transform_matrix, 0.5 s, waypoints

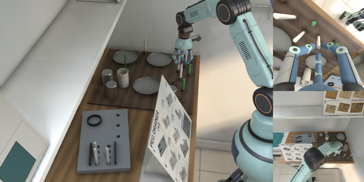R 361 -434 136, 0 -1 -100, -5 100 -1, 24, tips 0 -19 147, 17 10 147, -18 11 147. Base. Camera 324 1054 1148, 15 -76 -64, -98 -17 -2
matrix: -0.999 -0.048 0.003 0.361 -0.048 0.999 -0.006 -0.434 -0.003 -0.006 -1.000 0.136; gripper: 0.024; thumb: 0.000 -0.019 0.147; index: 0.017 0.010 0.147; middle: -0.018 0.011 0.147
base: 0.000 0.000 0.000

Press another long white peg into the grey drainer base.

matrix: -0.999 -0.048 0.003 0.362 -0.048 0.999 -0.006 -0.433 -0.003 -0.006 -1.000 0.117; gripper: 0.000; thumb: 0.000 -0.007 0.144; index: 0.003 0.002 0.143; middle: -0.005 0.003 0.143
